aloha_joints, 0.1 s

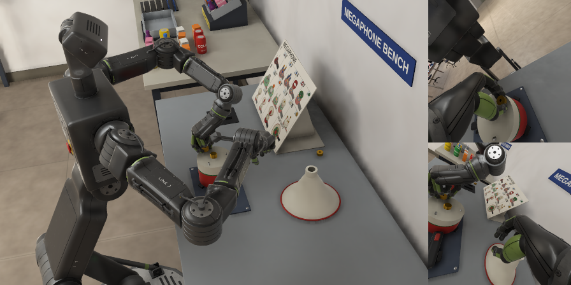R joints 60 75 -59 121 85 -45 -1, 448 -223 203, 14 15 -98, 70 68 21, 19, tips 15 30 124, 24 64 125, 6 64 125, -10 40 66, -21 39 59. L joints 91 9 -106 81 126 -92 -120, 369 15 120, 0 -1 -100, 99 -12 0, 15, tips 15 -30 124, 23 -59 125, 6 -60 125, -10 -43 56, -22 -42 51. Torso joints 454. Base. Camera -138 -1291 1163, 31 74 -59, 89 -44 -8
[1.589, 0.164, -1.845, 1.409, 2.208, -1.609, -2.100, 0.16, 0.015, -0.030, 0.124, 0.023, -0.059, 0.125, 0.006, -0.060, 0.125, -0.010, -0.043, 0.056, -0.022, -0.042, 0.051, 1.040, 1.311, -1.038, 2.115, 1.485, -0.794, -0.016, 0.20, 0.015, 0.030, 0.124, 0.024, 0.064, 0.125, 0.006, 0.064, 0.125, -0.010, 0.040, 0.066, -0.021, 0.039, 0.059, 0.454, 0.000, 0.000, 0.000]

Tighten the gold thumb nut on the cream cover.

[1.598, 0.044, -1.861, 1.394, 2.068, -1.788, -2.441, 0.00, 0.016, -0.057, 0.113, 0.022, -0.047, 0.121, 0.005, -0.045, 0.118, -0.010, -0.043, 0.056, -0.021, -0.042, 0.051, 1.035, 1.313, -1.040, 2.117, 1.480, -0.788, -0.015, 0.20, 0.015, 0.029, 0.124, 0.024, 0.064, 0.125, 0.006, 0.064, 0.125, -0.010, 0.040, 0.066, -0.021, 0.039, 0.059, 0.456, 0.000, 0.000, 0.000]
